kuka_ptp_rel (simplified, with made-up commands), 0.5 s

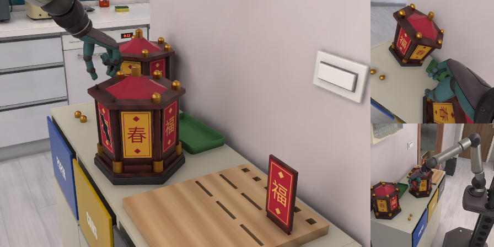R joints 6 20 40 100 -45 36 52, 540 214 1091, 0 1 -100, 99 12 0, 32, tips 15 23 124, 24 70 125, 6 71 125, -10 40 66, -22 39 59. Torso joints 699. Base. Camera 155 -830 1450, 48 77 -42, 85 -52 2

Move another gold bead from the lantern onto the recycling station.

PTP_REL {A1 20.53, A2 -6.12, A3 6.32, A4 -5.11, A5 20.17, A6 5.23, A7 -27.24}
GRIP(32.0)
